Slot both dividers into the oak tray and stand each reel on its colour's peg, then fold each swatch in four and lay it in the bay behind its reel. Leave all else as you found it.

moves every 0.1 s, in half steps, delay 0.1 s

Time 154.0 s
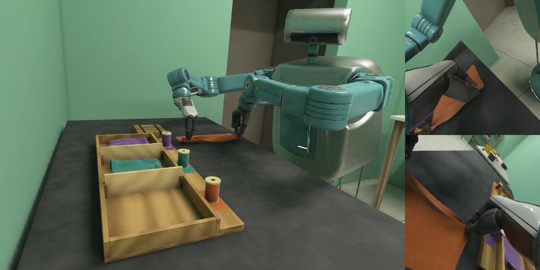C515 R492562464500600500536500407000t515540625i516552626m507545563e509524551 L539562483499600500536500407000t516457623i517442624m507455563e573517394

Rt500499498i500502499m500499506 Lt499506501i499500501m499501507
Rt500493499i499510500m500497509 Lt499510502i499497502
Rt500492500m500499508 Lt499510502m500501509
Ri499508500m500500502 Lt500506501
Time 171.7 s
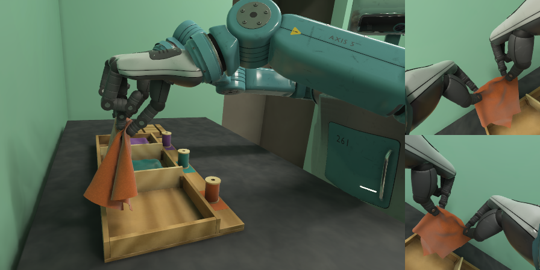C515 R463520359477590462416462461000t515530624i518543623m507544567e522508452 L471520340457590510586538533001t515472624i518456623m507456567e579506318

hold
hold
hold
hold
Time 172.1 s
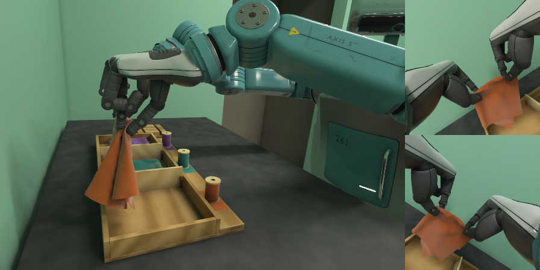C515 R463520359477590462416462461000t515530624i518543623m507544567e522508452 L471520340457590510586538533001t515472624i518456623m507456567e579506318

hold
hold
hold
hold
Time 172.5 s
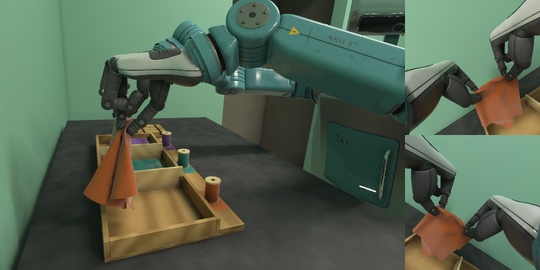C515 R463520359477590462416462461000t515530624i518543623m507544567e522508452 L471520340457590510586538533001t515472624i518456623m507456567e579506318

hold
hold
R485522487 L485522487
R472548476 L472546476
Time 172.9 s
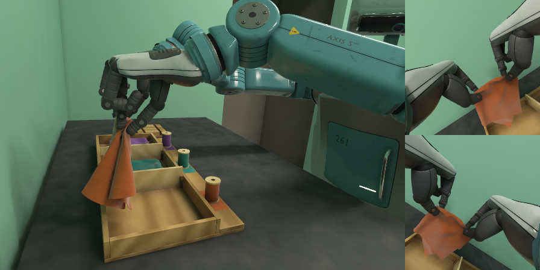C515 R463520359477590462416462461000t515530624i518543623m507544567e522508452 L471520340457590510586538533001t515472624i518456623m507456567e579506318

R473566474t500505499 L474564477
R484564484m500500499 L483566486
R504562499501500498500 L503562499501500498500
R520560509501500496500 L520560509501500496500
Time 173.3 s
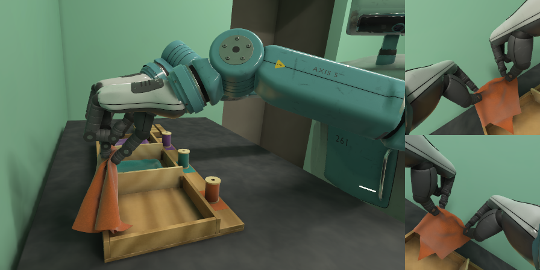C515 R458532355477590462416462461000t515530624i518543623m507544567e524513446 L466532336457590510587538533001t515472624i518456623m507456567e577512320

R533552515502500494500 L535554514502500494500
R542546518503500490500m500500501e493522535 L544546519503500490500e522518471
R548542520506500489500 L548542520506500489500e521512473
R548540522506498489500 L548540520506500487500t500497499i500502499
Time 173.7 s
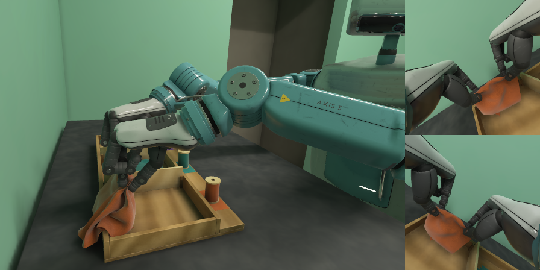C515 R465544358481591463414467460000t515530624i518543623m507544566e522520452 L473544339461591512588533534001t515472624i518456623m507456567e581518315

R548542520506498487500t500506499i500497499m500500499 L548542520504500487500t500498499m500500499
R548540522504500487500t501507498i501496498m500501498 L548542522504500487500t500497499
R548540520504500487500i500497499 L548542520506500489500t500498500
R546540519506500487500t500504499i500498499 L546540519506500489500
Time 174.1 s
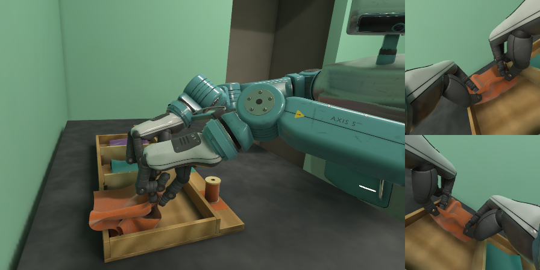C515 R475553362489594467412475459000t515531624i518544623m507544566e522525459 L484553343469594515591524535000t515472624i518456623m507456566e586522311

R546540519506500489500 L544538519504500487500
R542536518506500489500m500499501 L542536520504500487500
R526522511 L525522513m500500501
L510508503
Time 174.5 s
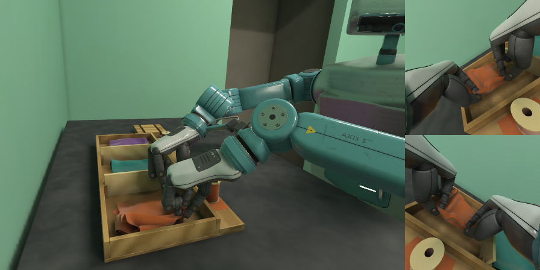C515 R486561367497595470411484458000t515531624i518545623m507544565e522529463 L494561348477596518592516536000t515472624i518456623m507456566e589526308

Rm500500501
hold
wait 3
L499498502
hold
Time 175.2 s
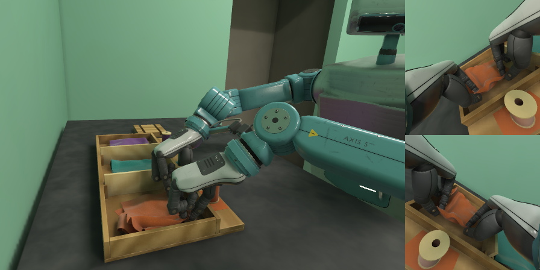C515 R487562367498596471410485458000t515531624i518545623m507544567e522530464 L495562348478596518592514536001t515472624i518456623m507456567e590526308

hold
hold
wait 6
R486476498499500504500e494482498 L487476496499500504500e494482500
R473450493496500507500e494470494 L473450491498500508500
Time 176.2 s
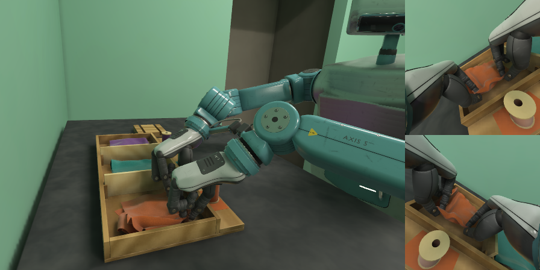C515 R486562367498596471410485458000t515531624i518545623m507544567e522530464 L495562348478596518592515536000t515472624i518456623m507456567e590526308

R465436491495500509500e495466490 L465434491497500510500
R463434490495500509500 L463434490496500511500
R463432490496500511500 L464432488494500511500
R464432488496500511500 L463432490494500511500
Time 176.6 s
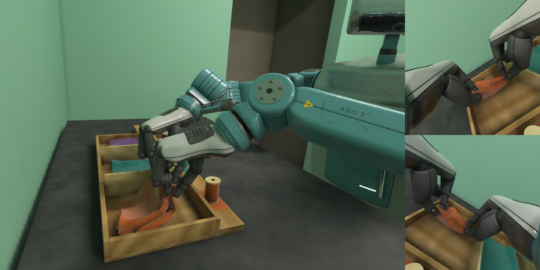C515 R478548365492594468412478459000t515531624i518545623m507544567e521523462 L487548346471594516591522535000t515472624i518456623m507456567e587520309

R464430488494500511500 L463432490494500511500
R463430490494500511500 L463432490496500511500
R463432490496500511500 L463430490496500511500
R463434490496500511500 L463432490494500511500
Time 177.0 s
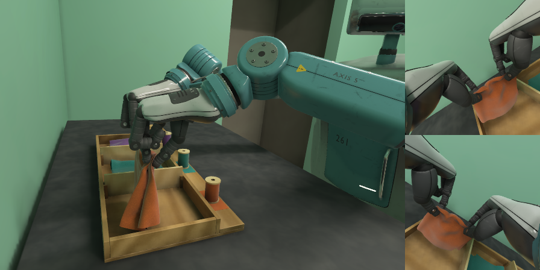C515 R470533362484592465414470459000t515531624i518545623m507544567e521516458 L478533344464592513589530534000t515472624i518456623m507456567e583514313

R465438491494500511500e502464482 L466436489494500511500e483464520
R471444491495500509500 L470446490497500510500
R483466494 L483468494498500506500
L494488498
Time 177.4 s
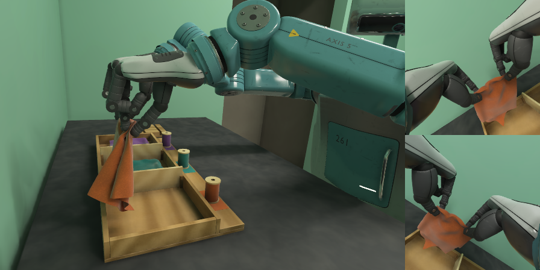C515 R463520360478590462416463460000t515531624i518545623m507544567e521509454 L471520342458590510587537533000t515472624i518456623m507456567e579507318

R497500501
hold
hold
hold
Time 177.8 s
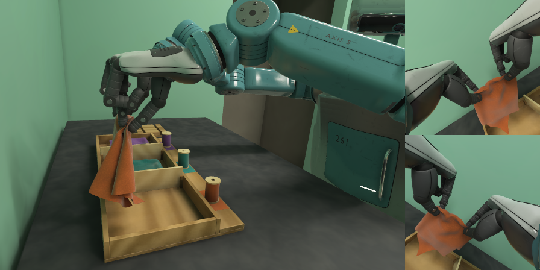C515 R463520360478590462416462460000t515531624i518545623m507544567e522508453 L471520342457590510587538533000t515472624i518456623m507456567e579506318

hold
hold
hold
hold
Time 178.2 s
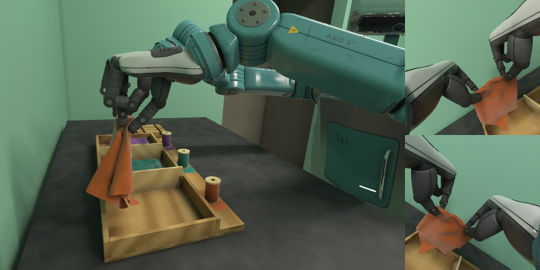C515 R463520360478590462416462460000t515531624i518545623m507544567e522508453 L471520342457590510587538533000t515472624i518456623m507456567e579506318

hold
hold
hold
hold
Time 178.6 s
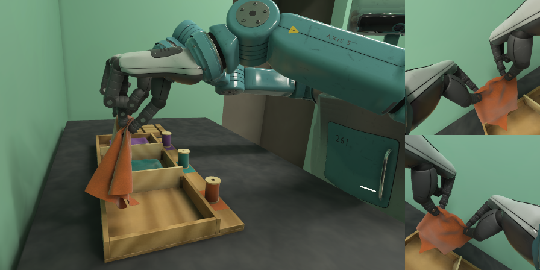C515 R463520360478590462416462460000t515531624i518545623m507544567e521508453 L471520342457590510587538533000t515472624i518456623m507456567e579506318

hold
hold
hold
hold
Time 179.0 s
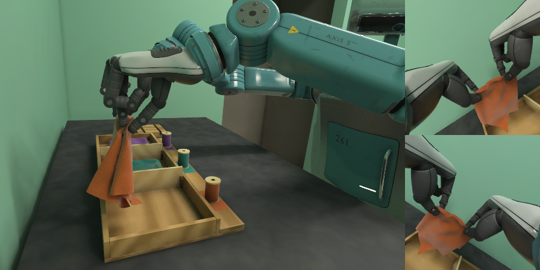C515 R463520360478590462416462460000t515531624i518545623m507544567e521508453 L471520342457590510587538533000t515472624i518456623m507456567e579506318

hold
hold
hold
R503506509491510501500 L494496511491508501500
R506510519482518503500 L489492522482516503500
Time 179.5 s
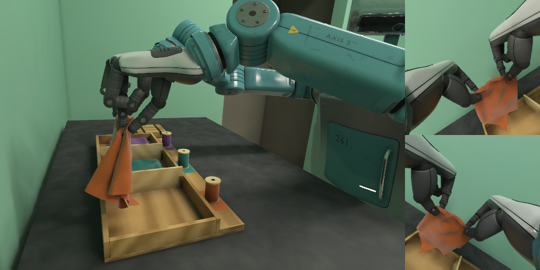C515 R463520360478590462416462460000t515531624i518545623m507544567e521508453 L471520342457590510587538533000t515472624i518456623m507456567e579506318

R506514525478522503500 L486490529478522503500
R508516528476524503500 L486490529474526502500
R508518526474526502500 L484488530474526502500
R508516528472526503500t501505499i501496499 L483488532473526504500
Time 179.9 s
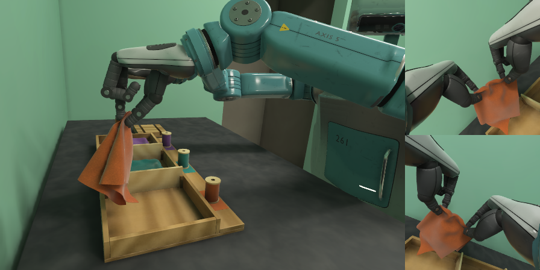C515 R464523365469583453412456480000t515531624i518545623m507544567e520515460 L468518347456590502589543513000t515472624i518456623m507456567e577504322

R508516528473526504500i501495498m500500499 L485490533473526504500
R508518526474526502500t501507498i501494497m500501498 L486490529475526505500
R510514522476524503500t501508498i501494498m500500497e504532512 L487490527478524503500
R508512521480520502500t500510497i501494497m500501498 L491492522480518502500
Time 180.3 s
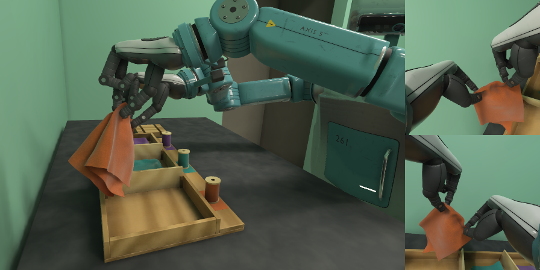C515 R465526371458571444412453507000t515531624i518543623m507544566e521525465 L465516353454588494588545487000t515472624i518456623m507456567e574502327

R502508513489512501500t500509498i501495498m500501498 L493496515487510502500
Rt500505499i500497499 L498498506496504501500
R501500498t500503499i500498499m500499501
Rm500499502 L501500498
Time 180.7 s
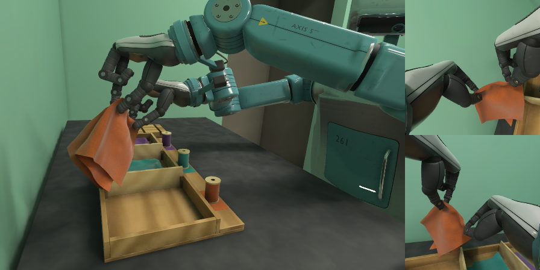C515 R466527373451565442414453519000t515531624i518545623m507545563e522529466 L463515356452587489586544474000t515472624i518456623m507456567e573501330

Rm500499503
hold
L500500500
hold
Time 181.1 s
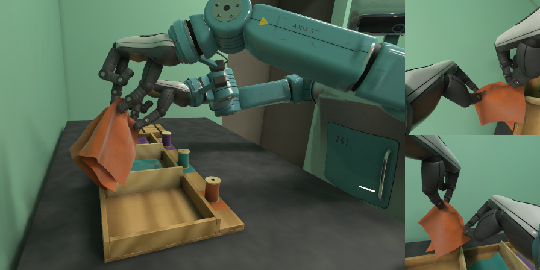C515 R466527373451566442414453519000t515530624i518543623m507544566e522528466 L464515356452587489586544475000t515472624i518456623m507456567e573501329

hold
hold
hold
hold
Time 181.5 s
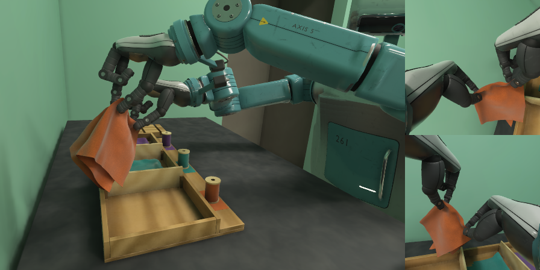C515 R466527373451566442414453519000t515530624i518543623m507544566e522528466 L464515356452587489586544475000t515472624i518456623m507456567e573501329

hold
hold
hold
hold
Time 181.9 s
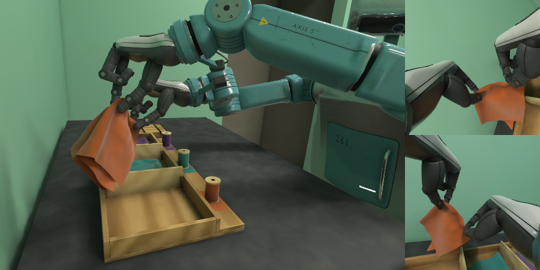C515 R466527373451566442414453519000t515530624i518543623m507544566e522528466 L464515356452587489586544475000t515472624i518456623m507456567e573501329

hold
hold
hold
R489504513503498503500 L491504514504498501500
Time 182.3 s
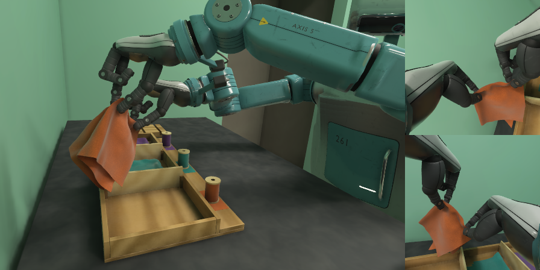C515 R466527373451566442414453519000t515530624i518543623m507544566e522528466 L464515356452587489586544475000t515472624i518456623m507456567e573501329

R477508526505496504500 L483506526505496504500
R470510532507494504500 L479508533507496504500
R470508532507494504500 L479510531507496504500
R474512529507496504500 L481516527506496506500e492504525
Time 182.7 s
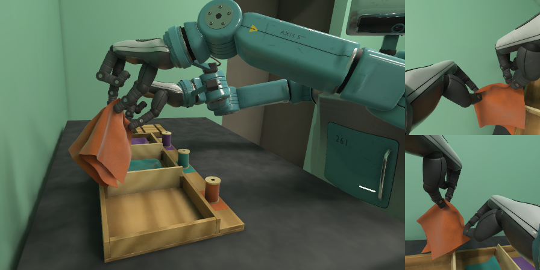C515 R461529379451567443415450514000t515530624i518543623m507544566e521529471 L460516362450586492586547479000t515472624i518456623m507456567e571502334

R475520525504498506500 L482522523506496506500
R483532513503498505500 L487532513
R491540503e504512506 L493540502501498503500
R497538495503496499500 L502540494501496498500
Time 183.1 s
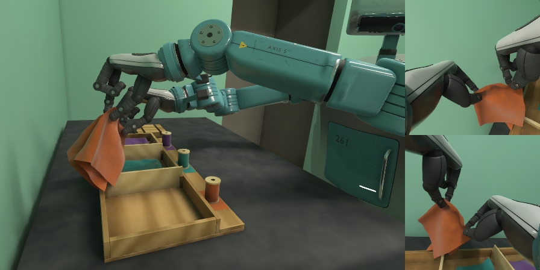C515 R457534383450567444416447511000t515530624i518543623m507544566e522530476 L457522366448585494584551482000t515472624i518456623m507456567e569504338

R505536491502492492500 L511536491502492494500
R514532488502486488500 L519534487503486490500
R518528485502484486500 L524532485502484486500
R522524484504484487500 L526528483505484485500
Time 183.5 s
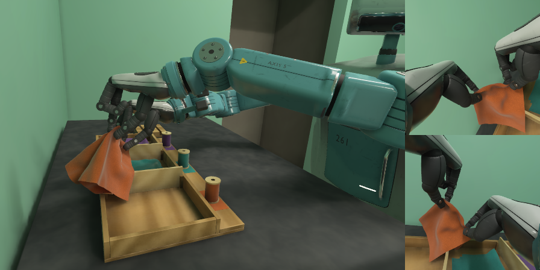C515 R459541381459570442412452504000t515530624i518543623m507544566e523532476 L460530363453588491588547490000t515472624i518456623m507456567e570508336

R525522483506484487500 L529528482506484487500
R527520482510484489500 L533528477508486488500
R528516478512486489500 L536526474510488489500
R531514476512488489500 L537524472512488489500
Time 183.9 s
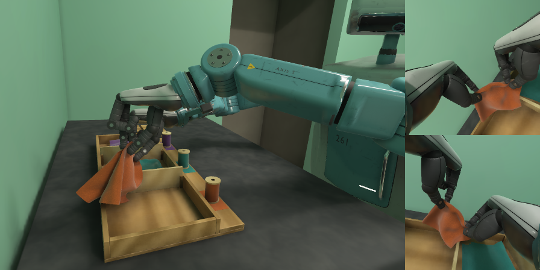C515 R465546377472577443409460491000t515530624i518543623m507544566e523531476 L467536359462592491592538502000t515472624i518456623m507456567e572510331

R533514477511488491500 L537526472512486489500
R533516477511486491500e494484487 L537526472512486489500
R530518478512486489500 L536526474512488489500e519508466
R527518482513488492500 L537532478513488492500e521510467
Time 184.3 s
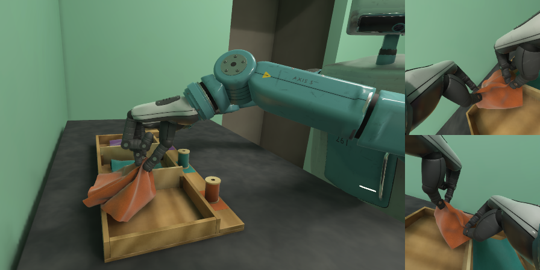C515 R472550372483583447408468479000t515530624i518543623m507544566e522528474 L475541353469595497594531514000t515472624i518456623m507456567e575513323

R525518487515490492500 L535534484515490492500
R524522491516490495500 L533538488517490493500
R524524491516490495500 L533540490516490495500
R524524491516490495500 L535540490515492494500
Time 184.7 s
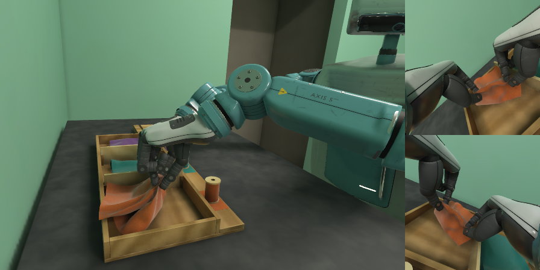C515 R478555369491589456408475469000t515530624i518544623m507544566e521526470 L482549350474596506594524525000t515472624i518456623m507456567e580517317

R523522493516492495500 L534538492515492494500
R521520494514494496500 L531536495514492496500
R518518495511494497500 L528534497511494497500
R518518497509494497500 L528534497509496497500
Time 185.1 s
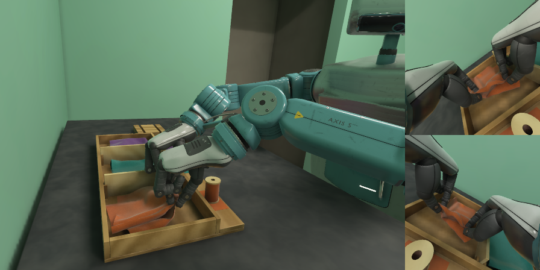C515 R483560368496594466410482461000t515530624i518544623m507544566e521525467 L490557349477596514593518533000t515472624i518456623m507456567e585523311

R516516497509496497500 L526530498509496497500
R511510499507498498500 L515518501
R504502499 L504508499503500499500
hold
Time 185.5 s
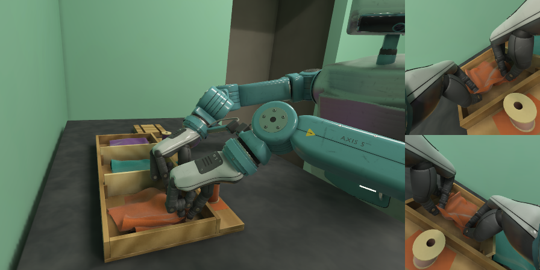C515 R486562368498596471410486458000t515530624i518544623m507544566e521525465 L494562349478596519592515536000t515472624i518456623m507456567e589527309

L500500500
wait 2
Ri500501500m500500501
Rt500502500i499508502m500500504
Rt500501500i497520504m500500506
Rt500500501i497519503m500500506
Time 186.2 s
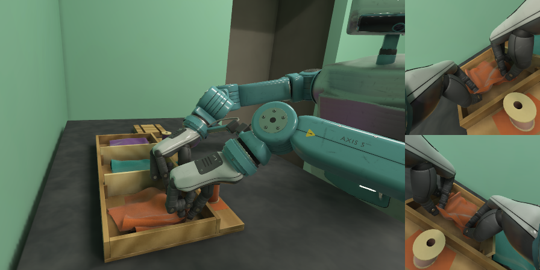C515 R486562368498596471410486458000t515530624i518544623m507544568e521525465 L494562349478596519592514535000t515472624i518456623m507456567e589527309

Rt500499500i497518501
Rt500499500i499509499
Ri500502499
hold
